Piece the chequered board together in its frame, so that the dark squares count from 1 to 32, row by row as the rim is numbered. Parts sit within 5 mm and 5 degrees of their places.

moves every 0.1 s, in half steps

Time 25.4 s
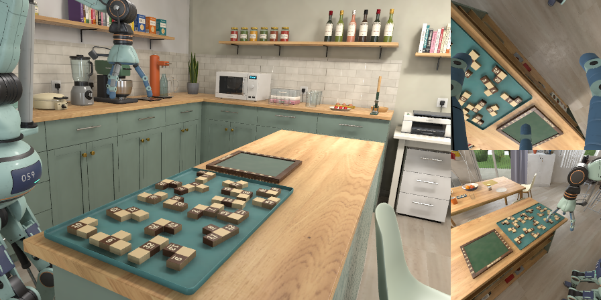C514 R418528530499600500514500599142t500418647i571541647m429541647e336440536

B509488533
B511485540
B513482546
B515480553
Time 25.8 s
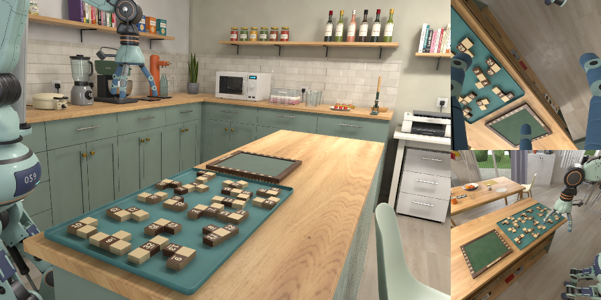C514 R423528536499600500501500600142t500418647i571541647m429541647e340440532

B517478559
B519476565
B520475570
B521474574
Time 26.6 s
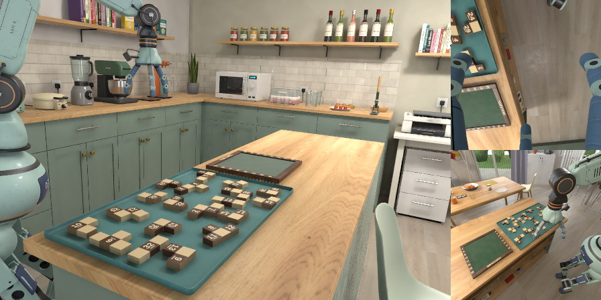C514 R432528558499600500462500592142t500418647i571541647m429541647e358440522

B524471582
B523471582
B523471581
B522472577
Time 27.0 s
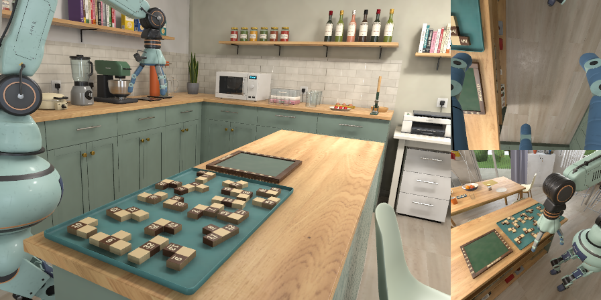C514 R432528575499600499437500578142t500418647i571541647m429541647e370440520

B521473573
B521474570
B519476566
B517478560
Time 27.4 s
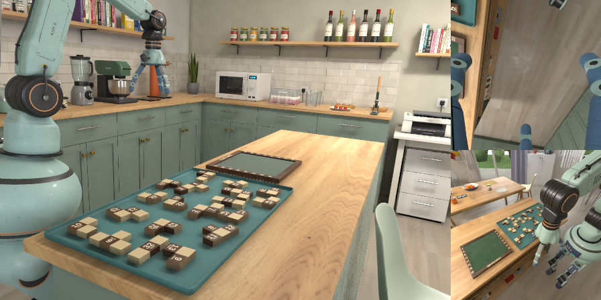C514 R430528586500600499424500565142t500418647i571541647m429541647e381440521

B515480554
B513482548
B511485541
B510488534
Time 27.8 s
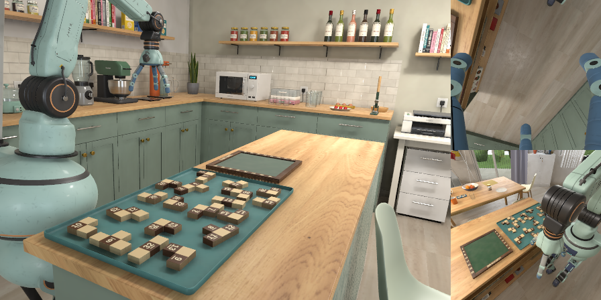C514 R427528595500600499414500552142t500418647i571541647m429541647e388440522

B507490526
B505493518
B503496510
hold
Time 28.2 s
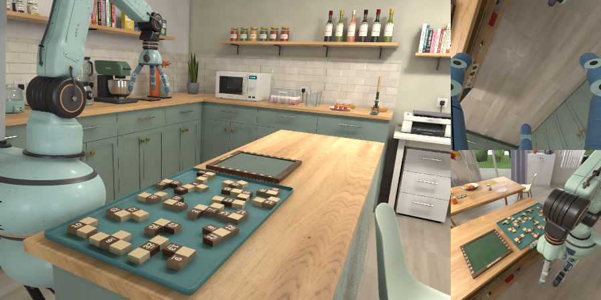C514 R425528599500600499411500545142t500418647i571541647m429541647e391440523

hold
hold
hold
hold
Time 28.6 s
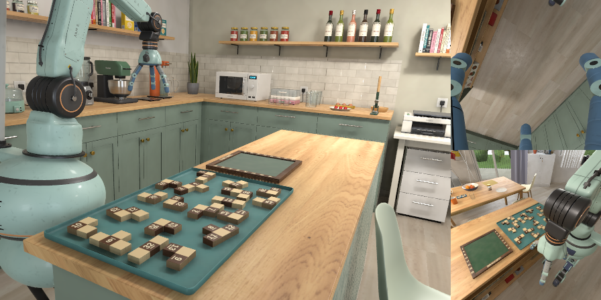C514 R424528599500600499411500545142t500418647i571541647m429541647e391440523

hold
hold
R507504486500510500500t500511500i491495500m509495500
R517508471500520500500t500512500i490494500m510494500
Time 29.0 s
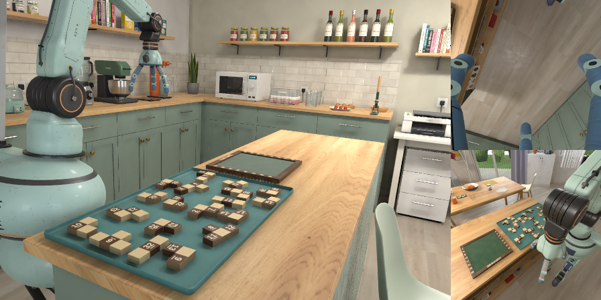C514 R426529598500600499413500550136t500424647i566538647m434538647e391440523

R528512453500532500500t500511500i491495500m509495500
R535518436500544500500t500507499i491495499m509495499
R544524414500558500500t500506500i491495500m509495500
R553528398500568500500t500505500i491495500m509495500
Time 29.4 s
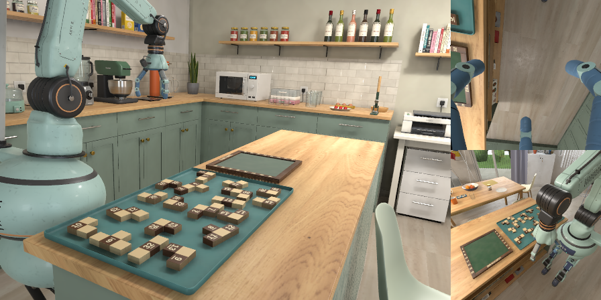C514 R434533582499600500437499578111t500435647i554531647m446531647e389438516

R555530391500572500500t500506500i490494500m510494500
R551530392498574500500t500507500i490494500m510494500
R547530390498576498500t500508500i490494500m510494500
R545530388498574498500t500508500i490494498m510494498
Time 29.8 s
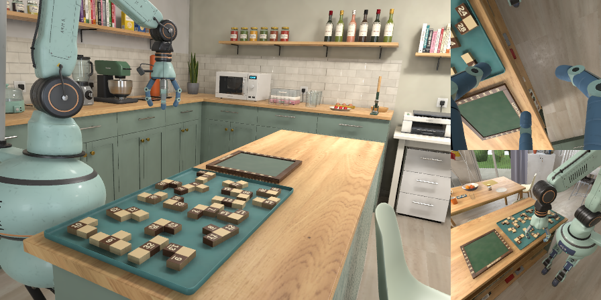C514 R445540558499600501488499599088t500443647i543525647m457525647e386437510

R541530386498574500500t500508500i490494494m510494494
R539532388498576500500t500508500i490494490m510494490
R538532386498576500500t500508500i490494488m510494488
R536532384498576500500t500511494i496498494m504498494
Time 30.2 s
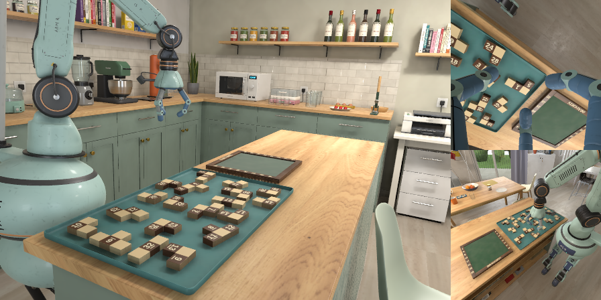C514 R454547534499600501543499590060t500453647i529517635m471517635e385436509

R532532381498576498500t500512490i497498495m503498495
R530534381498576498500t500511488
R526534383496576500500t500509494i497498498m503499498
R524534383496576500500t500508501i491495496m509495496
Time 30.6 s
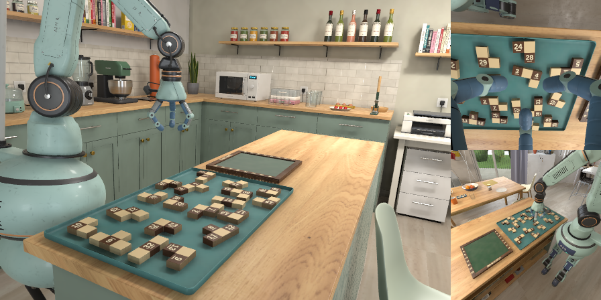C514 R459553511500600501582499558049t500467635i527516633m472516633e390437509

R520534381498576500500t500499502i500501500m500501500
R518534381498576500500t500500497i501501501m499501501
R516534379498576500500t500498497i504503502m496502502
R512536378498576500500t500500497
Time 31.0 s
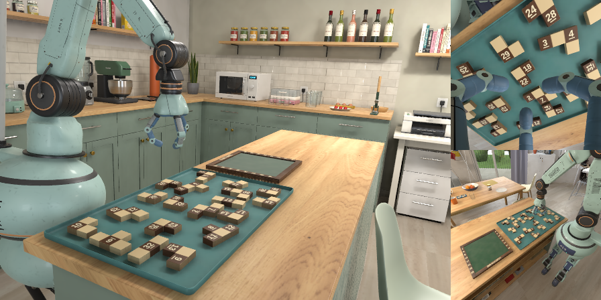C514 R463560485500600502600500504046t500468634i526515633m474515633e402439504

R508536380496574500500t500500498
R506538380496574500500i501500500
R502538380498574500500
R500540380498574500500
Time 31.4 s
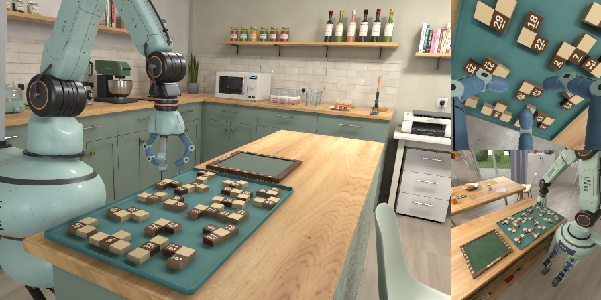C514 R464569456500600501583501444047t500468632i527516633m473515633e414443492

R498540380498574500500
R494542382498572500500
R492546383498570500500
R489548387498568500500
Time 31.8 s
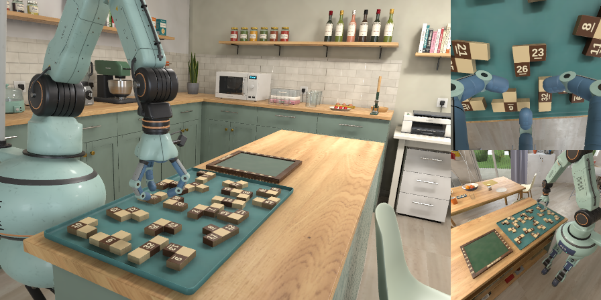C514 R463579431500600501541501409047t500468632i527516633m473515633e423450475

R489548399498562500500
R490546413498552500500
R493546434498538500500
R494542454498526500500
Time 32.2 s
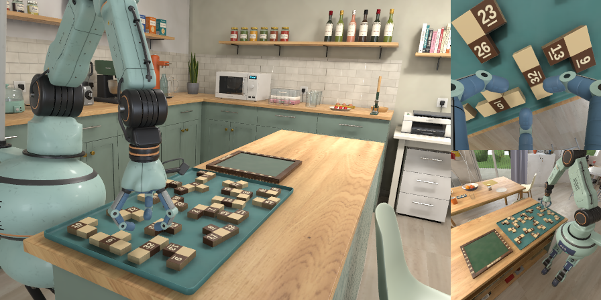C514 R461589414500600501507501400047t500468632i527516633m473515633e427458460

R497532474498516500500
R498522490
R498514498
R500504500
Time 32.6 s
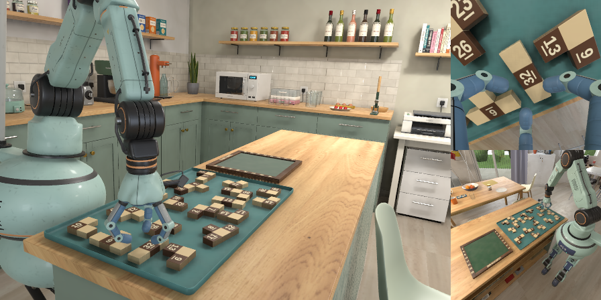C514 R460593412500600500502500400047t500468632i527516633m473515633e429462456

hold
hold
R500512500
R498522498
R500522498
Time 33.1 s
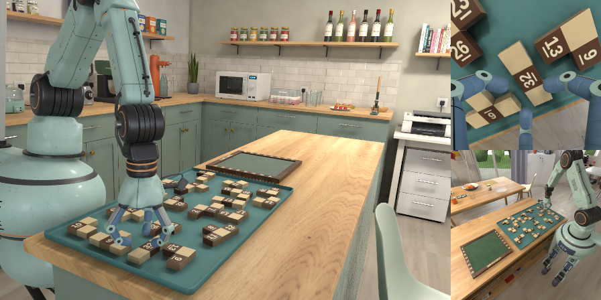C514 R460595412500600500502500400047t500468632i527516633m473515633e430463455

R500518498
R500512500
R500508500
hold
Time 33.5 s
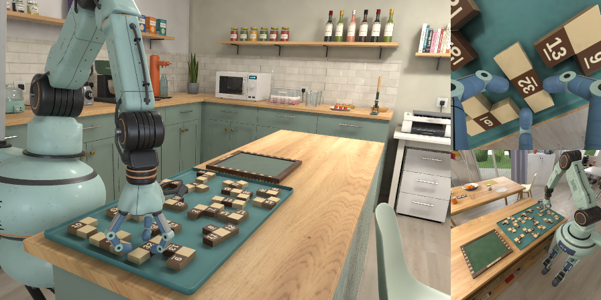C514 R460598411500600500502500400047t500468632i527516633m473515633e431465454

hold
hold
Rt500504500i495497500m505498500
hold
Rm505497500
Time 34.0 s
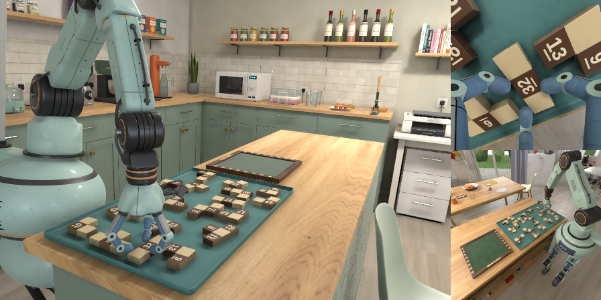C514 R460598411500600500502500400041t500471632i525514633m476514633e431465454

Rt500506500i499500500m500499500
Ri500500499m500500499
Rt500502499
Ri495496498m504498498
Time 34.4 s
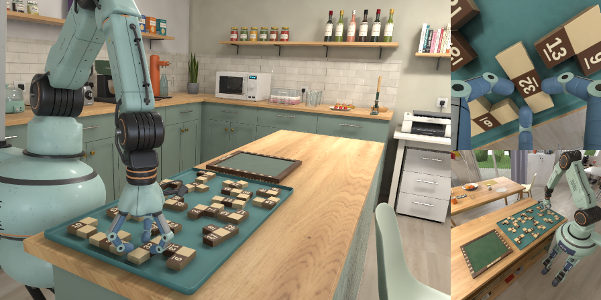C514 R460598411500600500502500400038t500475633i525515633m476513632e431465454

Rt500501499i493495497m506497498
hold
Rt500502499i493497497
Rm505501498
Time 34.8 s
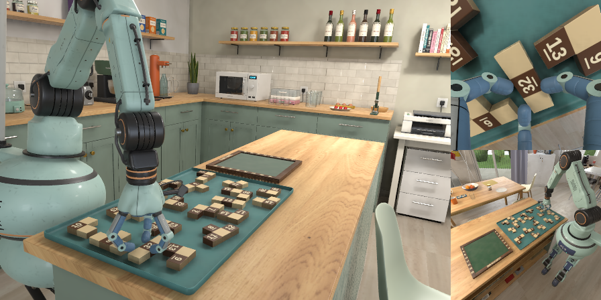C514 R460598411500600500502500400037t500474632i525514633m478510632e431465454

Rm504501499
Rm504502499
R500490500
R500472500
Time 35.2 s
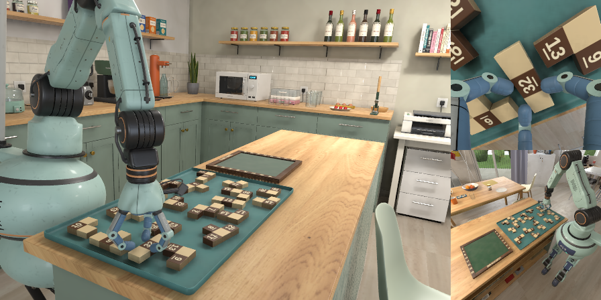C514 R460597411500600500502500400036t500475632i525514633m479511632e430465454

R503466514500492500500
R510470541500480500500
R519478569500464500500
R527482595500448500500
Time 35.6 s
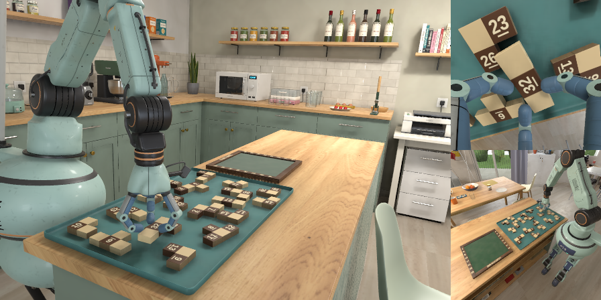C514 R463591422500600500523500403036t500475632i525514633m479511632e429459462

R531486614500440500500
R532488620500436500500
R532490620500436500500
R534492622502436502500
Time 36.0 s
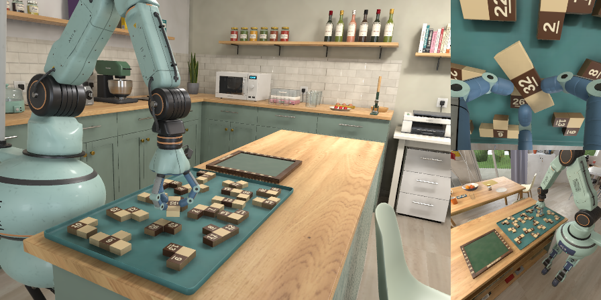C514 R470588448500600499565499424036t500475632i525514633m479511632e431454478

R534494622502434500500
R532494620502434500500
R534494620502436500500
R534496622502436500500
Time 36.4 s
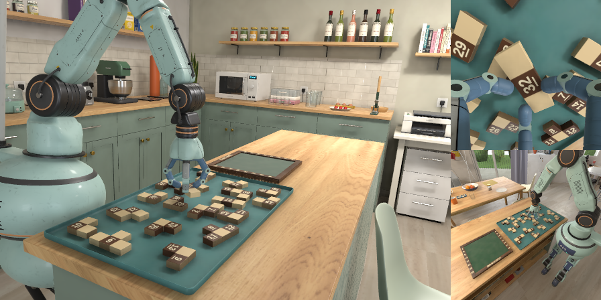C514 R477587475500600499593500464036t500475632i525514633m479511632e432452493

R534496622502434500500
R532496620502436500500
R534496624502434500500
R534498622502436500500i493495496m504502499
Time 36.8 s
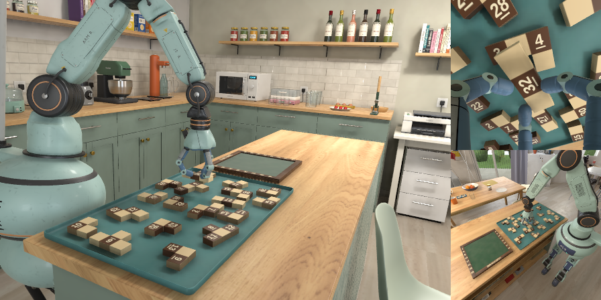C514 R484586501500600499599500513036t500475632i525514633m479511632e432453506

R534500620502436500500
R534500620502436500500
R534500622502434500500
R534500622502434500500
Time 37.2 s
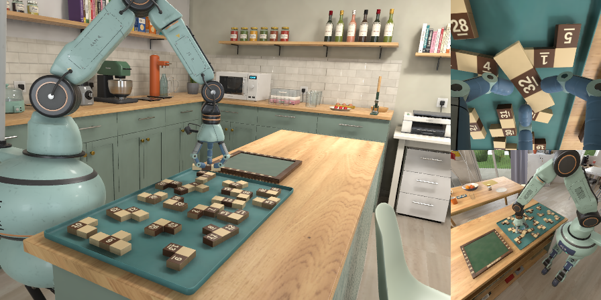C514 R490586525500600500584501554036t500475632i526514633m479511632e434456518

R534500622502436500500
R534502622502434500500i493497497m504499498
R534504622502434498500
R534504622502436498500
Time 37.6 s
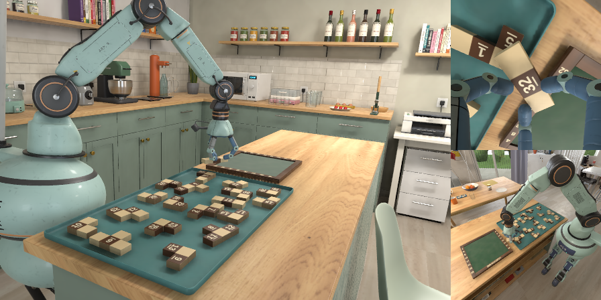C514 R497587551499600500549500587036t500475632i526514633m479511632e438463530

R533504616502438500500
R529508604502444500500
R524508587502454500500
R519508569502464500500
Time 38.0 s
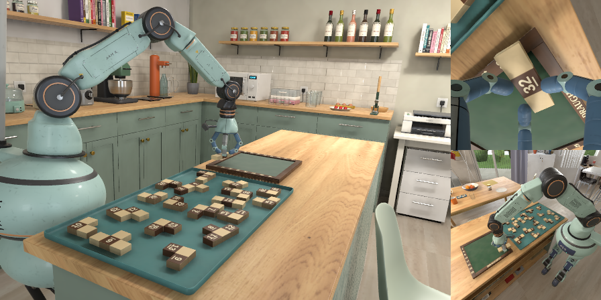C514 R503588574499600500509500600036t500475632i526514633m480510631e442474540

R514510551502472498500
R509510530500484498500i493496497m503501500
R503508516500492500500
hold
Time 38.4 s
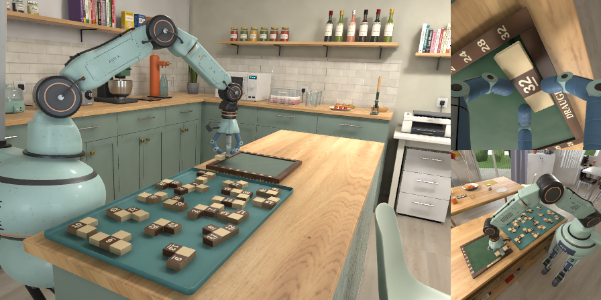C514 R505590582499600500493500600036t500475632i526514633m480510632e443479544

hold
hold
hold
hold
R500504496504502498500
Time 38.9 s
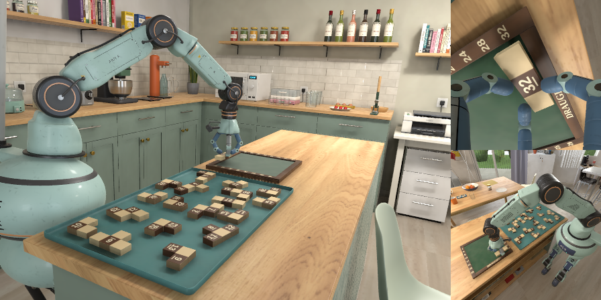C514 R505590582499600500494500600036t500475632i526514633m480510632e443479544

R500508494506504498500
R500508494i493495497m503502499
R500510498502500500500
R500512500
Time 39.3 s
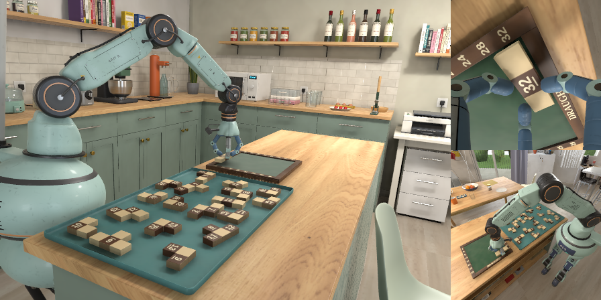C514 R505592581500600503495497600036t500475632i526514634m480510632e444478543

R500512500i493497496m503500498
R500508500
R500506502
R500506502
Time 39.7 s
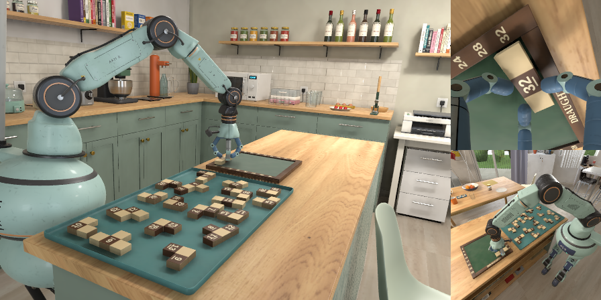C514 R505594581500600504495496600036t500475632i525514633m480510631e444479543

R500506500
R500504500
R500504500
R498506500
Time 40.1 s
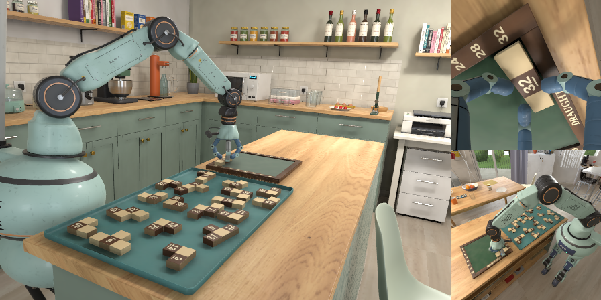C514 R505595581500600503495497600036t500475632i525514633m480510631e445480544

R496506500
hold
R498500500
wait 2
Ri494497497m503501499
Rt500501500i498499499m501500500
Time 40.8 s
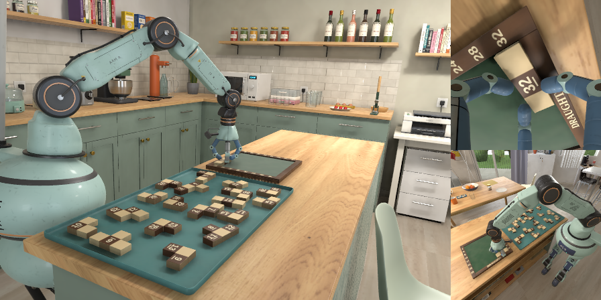C514 R504596581500600503495497600036t500475632i525514633m480510631e445480544

Rt500499500i501500500m499500500
Rt500497500i503501500m497501500
Rt500495500i504502501m496502500
Ri501501500m495504500
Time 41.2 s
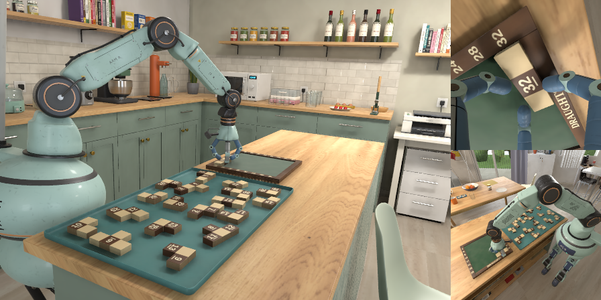C514 R504596581500600503495497600042t500471632i528515634m477511631e445480544

Rm496504501
hold
Ri499500499m499502501
hold
hold
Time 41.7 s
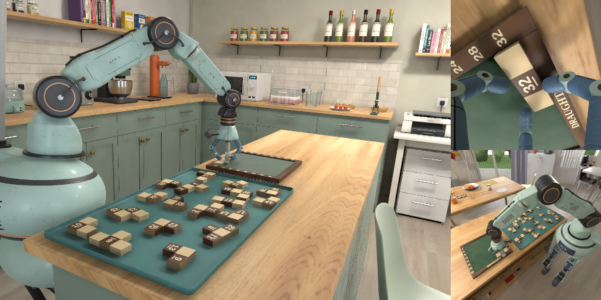C514 R504596581500600503495497600045t500470632i527515633m474515632e445480544

R500488500
R500474498500502500500
R487470481500514500500
R470472461500530500500
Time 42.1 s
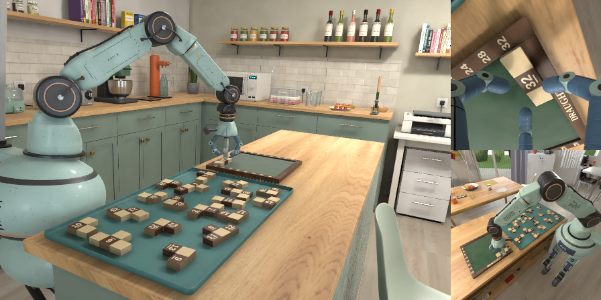C514 R503592579500600503500497600045t500470632i527515633m474515632e443476542

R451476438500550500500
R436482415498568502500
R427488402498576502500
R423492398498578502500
